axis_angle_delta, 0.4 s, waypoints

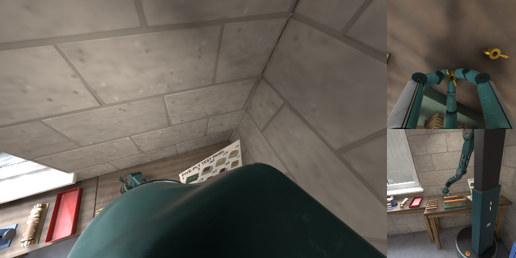R 429 150 15, 0 0 -100, -29 -96 0, 13, tips 0 -14 151, 14 8 152, -13 7 151. Base. Camera 83 -47 968, 41 -37 -83, -66 -75 0

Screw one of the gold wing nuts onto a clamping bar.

position: 0.0 0.0 1.0; rotation: -0.52 0.27 0.81 0.6; gripper: 0.9; thumb: 0.0 1.9 -1.2; index: -2.9 -1.7 -2.2; middle: 2.7 -1.5 -2.0
base: 0.0 0.0 0.0
